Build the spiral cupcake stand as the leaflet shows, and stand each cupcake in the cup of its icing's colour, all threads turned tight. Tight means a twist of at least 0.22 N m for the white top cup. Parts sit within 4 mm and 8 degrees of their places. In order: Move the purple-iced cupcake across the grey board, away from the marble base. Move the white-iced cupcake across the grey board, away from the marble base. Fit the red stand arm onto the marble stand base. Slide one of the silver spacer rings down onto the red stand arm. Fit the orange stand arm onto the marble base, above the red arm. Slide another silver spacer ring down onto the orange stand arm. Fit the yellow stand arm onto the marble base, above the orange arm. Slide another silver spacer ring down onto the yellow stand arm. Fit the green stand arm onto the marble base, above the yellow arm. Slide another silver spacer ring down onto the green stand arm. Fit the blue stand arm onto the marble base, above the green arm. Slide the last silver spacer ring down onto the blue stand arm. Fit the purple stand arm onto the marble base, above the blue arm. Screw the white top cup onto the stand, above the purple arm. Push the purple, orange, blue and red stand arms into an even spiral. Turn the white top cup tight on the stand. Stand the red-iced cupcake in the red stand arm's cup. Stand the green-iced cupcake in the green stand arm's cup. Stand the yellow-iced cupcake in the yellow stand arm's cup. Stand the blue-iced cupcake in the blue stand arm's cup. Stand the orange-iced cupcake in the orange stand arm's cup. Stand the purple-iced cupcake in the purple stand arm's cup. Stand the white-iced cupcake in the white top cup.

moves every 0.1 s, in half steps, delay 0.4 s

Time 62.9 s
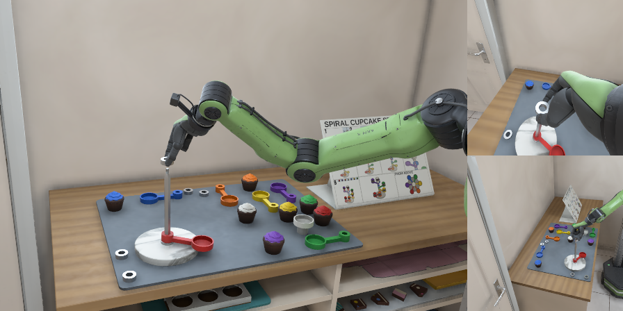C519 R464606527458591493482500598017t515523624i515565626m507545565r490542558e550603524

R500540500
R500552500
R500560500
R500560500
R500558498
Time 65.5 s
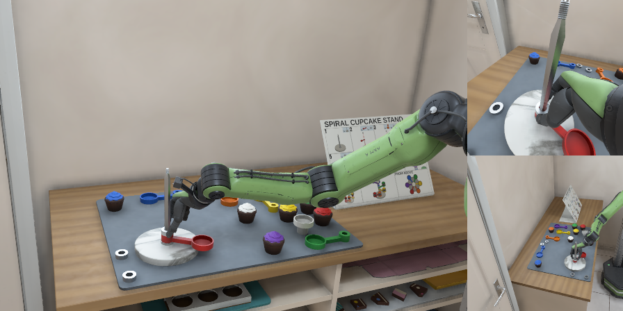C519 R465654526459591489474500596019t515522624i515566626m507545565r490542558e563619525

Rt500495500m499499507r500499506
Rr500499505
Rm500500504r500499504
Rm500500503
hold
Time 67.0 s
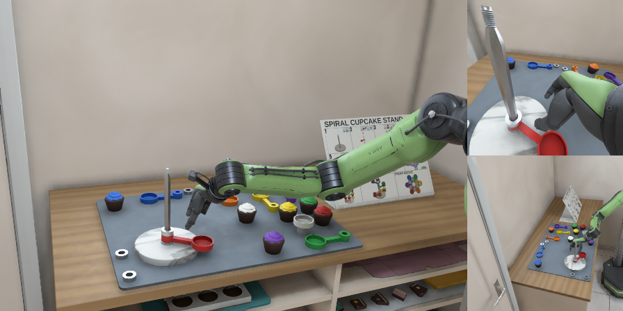C519 R480650539457590505501494600034t515513624i515580626m506544574r490540566e570617536

R525506538507514503500
R511502516504506501500
R504500503
hold
hold
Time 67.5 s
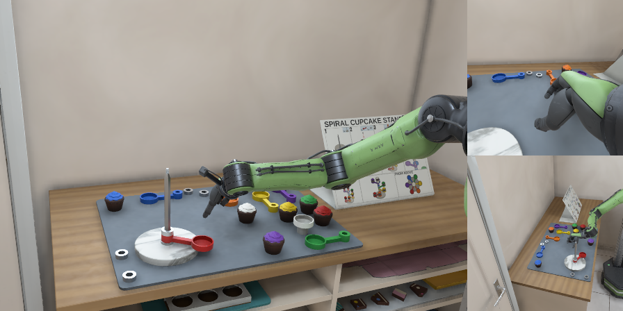C519 R491651555458587524526486596034t515513624i515580626m506544574r490540566e575614543

R500500500
hold
B506500494
B517500485
B529499475
B540499469
R496502499 B549499461
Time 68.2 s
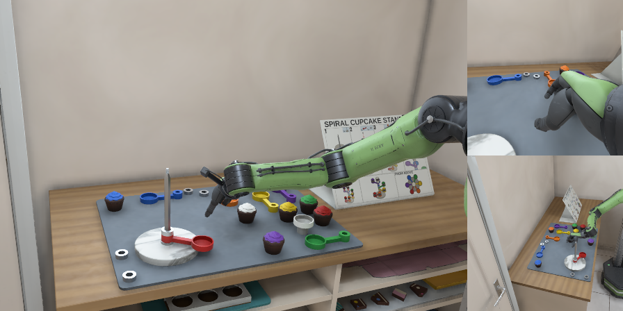C519 R492650556458587525527486595034t515513624i515580626m506544574r490540566e575614544

B556498453
B561498445
B564497443
R498502502 B564497441
B562497442
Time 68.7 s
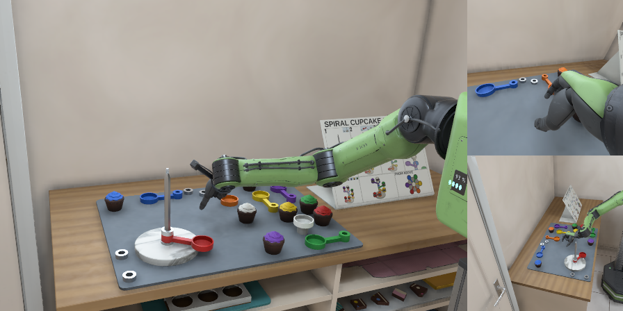C519 R487650570462587531541485590034t515513624i515580626m506544574r490540566e567613545

B558497446
B552498452
B544499460
B534499469
B523499477
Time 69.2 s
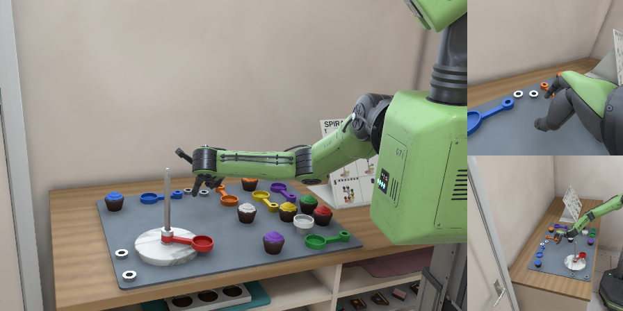C519 R482651591470587539559485579034t515513624i515580626m506544574r490540566e556613549

R504496499 B510500490
R503496497
hold
hold
hold
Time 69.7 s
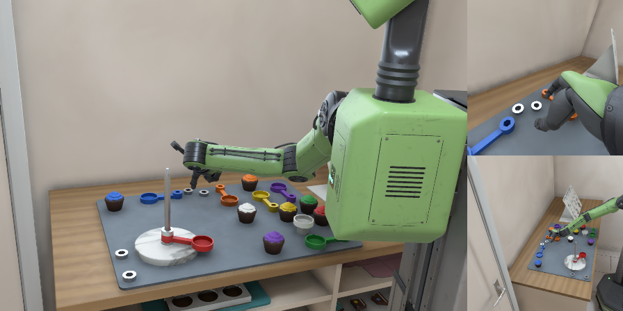C519 R481651601474587541567485573034t515513624i515580626m506544574r490540566e550613552

hold
hold
hold
hold
hold
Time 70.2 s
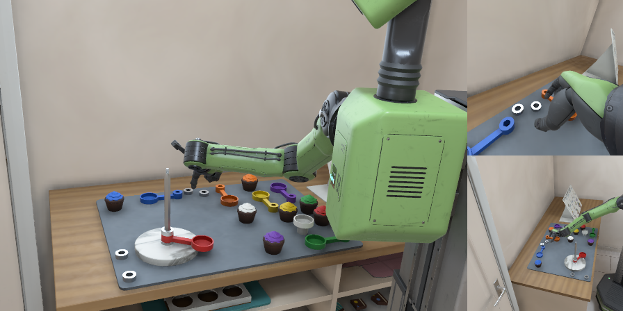C519 R482651600474587541567486573034t515513624i515580626m506544574r490540566e551614552

R504502507498510501500
R509504516496520501500
R514506525494528500500
R517506530494534500500
R521508536494536502500
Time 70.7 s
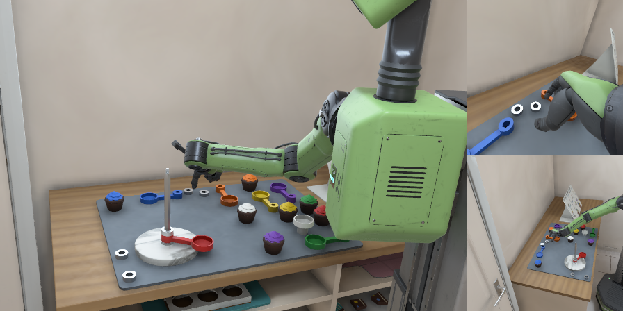C519 R483651602476588542571487569034t515513624i515580626m506544574r490540566e550614551

R523508537494536502500
R526510538495538504500
R528510540495538506500
R529512542498536507500
R531512541498534509500
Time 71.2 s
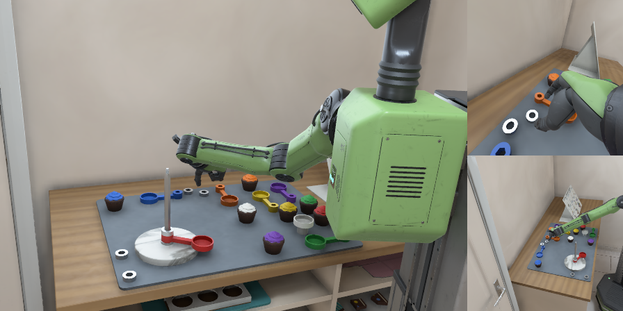C519 R488653610487590542588491547034t515513624i515580626m506544574r490540566e540612550

R526512534498528509500
R522508525500520506500
R512504513499510504500
hold
hold
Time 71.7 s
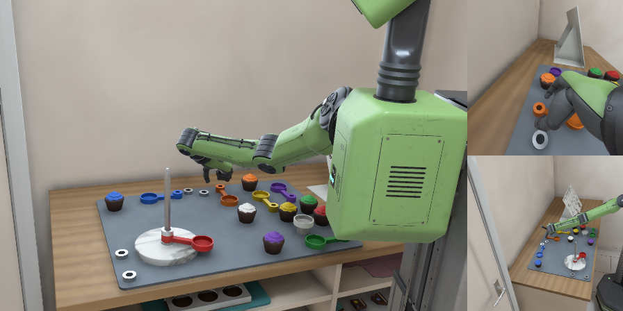C519 R496656620494591542599498517034t515513624i515580626m506544574r490540566e530606550

R501500498502500499500
hold
hold
hold
R500516500500496500500t500505500i500495500
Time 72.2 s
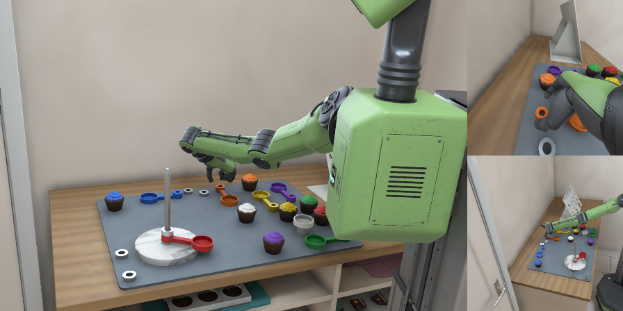C519 R497657622495591542599500512034t515513624i515580626m506544574r490540566e529604550

R500532500498492501500
R500534500498490501500t500505500i500495500
R500526500500492500500t500504500i500494500
R500516500t500504500i500494500
R500506500500498500500i500494500
Rt500504500i500494500
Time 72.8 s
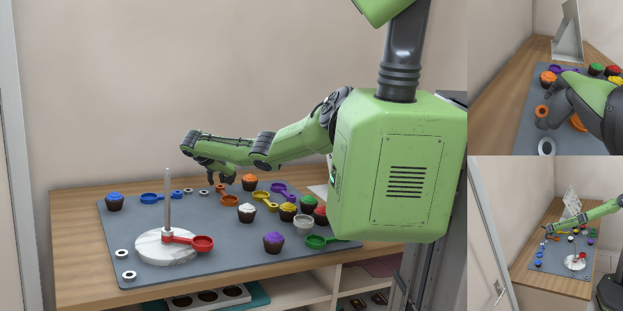C519 R497662622493591541599500517027t515518624i515576626m506544574r490540566e529606549

Rt500504500i500494500
R500500500t500504500i500494500
Rt500501500
Rt500507499i501491498m500500499r500500499
Rt501515496i502484494m500500497r500500497
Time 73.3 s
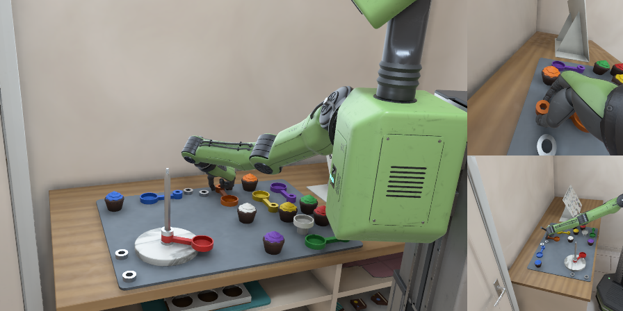C519 R497665622492591541598500519019t515522624i515568626m506544574r490540566e529607549

R498498499500498500500t502522494i503479492
R488480493499492498500t502522494m500500497r500500497
R475458486499486496500t502523494i503480493m500500497r500500497
R459444474498478494500m500500497
R447440461496470495500m500500497r500500497
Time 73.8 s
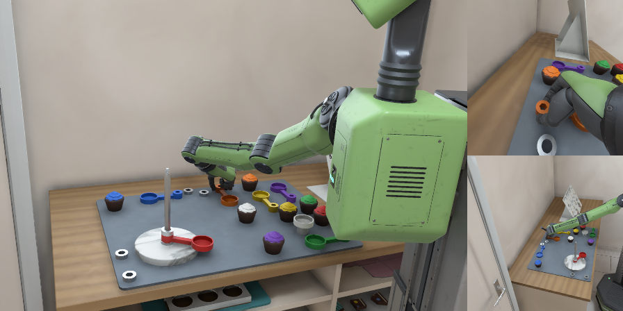C519 R497665622492591541598500520016t515524624i515564625m506544572r490540563e529607549

R442446452496466495500
R442454450495466497500m500500497r500501497
R443462448495466497500
R445468445496464499500
R446472443496464501500m500500497r500501498
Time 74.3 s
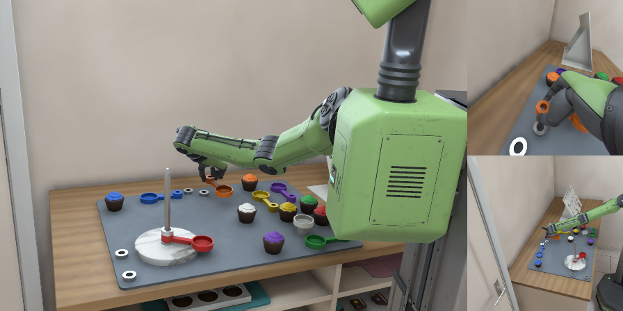C519 R485651614487592537591496541015t515524624i515564625m506544568r490540559e533608550

R445476441494466502500
R447478440494466502500
R449478440496464501500m500501499r500502499
R451478439497464503500
R451478437497464503500
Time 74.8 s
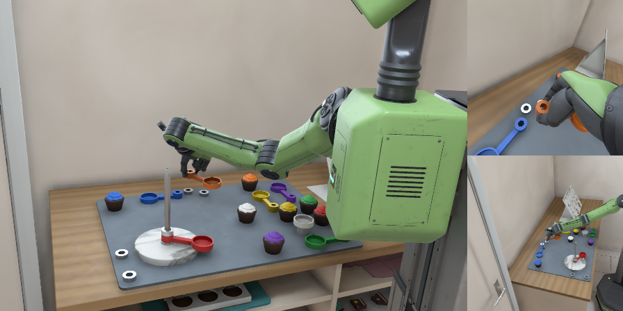C519 R469642597476594526571499571015t515524624i515564625m506544564r490542556e533611547

R452478435497466503500
R454478434497466505500
R456476434499464504500
R458474433499464504500
R460472433499466504500
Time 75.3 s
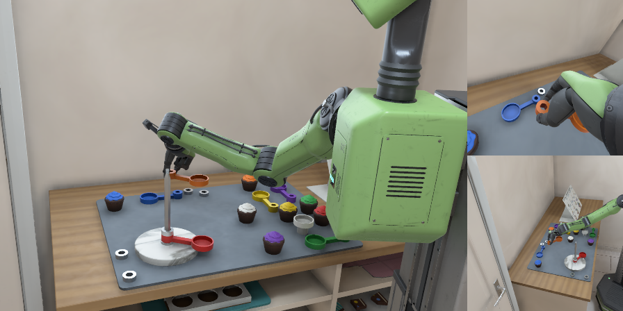C519 R456636579467594514543502590016t515524624i515564625m506545563r490544555e531615543

R463474436499468504500
R472478446501474504500
R480484460501480502500
R489490478
hold
